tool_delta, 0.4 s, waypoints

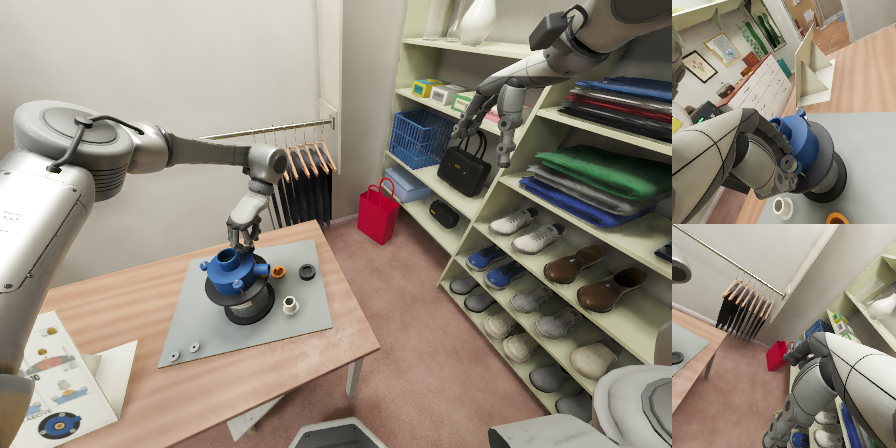R 260 173 398, 0 100 0, -13 0 99, 104, tips 9 -10 133, 25 112 135, 7 113 135, -11 113 131. L -247 468 432, -4 100 -7, 48 9 88, 28, tips 15 -29 134, 25 -73 136, 7 -72 135, -11 -43 71. Base. Camera 699, 0 68 73, 100 0 0

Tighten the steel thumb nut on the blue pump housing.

R501500499500500500500 L502498502499500401501t500500500i500500500m500499500r500500500 B500500500
